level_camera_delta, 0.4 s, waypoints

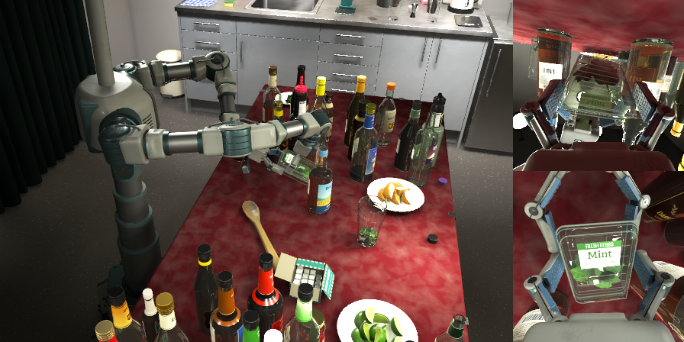R 127 961 1445, -33 90 28, 32 -17 93, 93. L 105 975 1450, 89 38 -24, 22 10 97, 95. Camera 1963, 0 57 82, 100 0 0

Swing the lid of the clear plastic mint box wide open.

R504498498503501498491 L496503500498501501491
